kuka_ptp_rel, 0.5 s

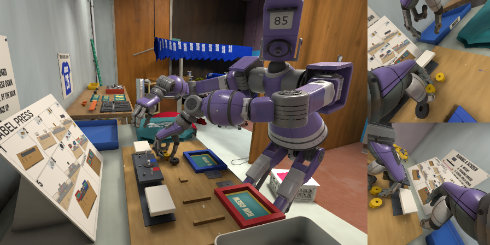R joints 92 56 -53 102 56 -50 9, 646 -223 129, 37 -2 -93, 81 50 31, 45, tips 15 17 124, 24 77 125, 6 77 125, -10 40 66. L joints 116 15 -93 82 60 -54 42, 600 -84 41, 0 0 -100, -82 57 0, 21, tips 15 -27 124, 24 -63 126, 6 -64 125, -10 -40 67. Torso joints 325. Base. Camera 954 562 390, -53 -80 -29, -84 54 3

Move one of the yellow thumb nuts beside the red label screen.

R: GRIP(45.5)
L: GRIP(3.9)
L: SET_thumb({thumb_x 0.8, thumb_y -11.4, thumb_z -2.7})
L: SET_index({index_x -0.8, index_y 6.4, index_z -1.4})
L: SET_middle({middle_x 0.0, middle_y 4.0, middle_z -1.5})
L: SET_ring({ring_x 0.0, ring_y 0.0, ring_z -3.1})
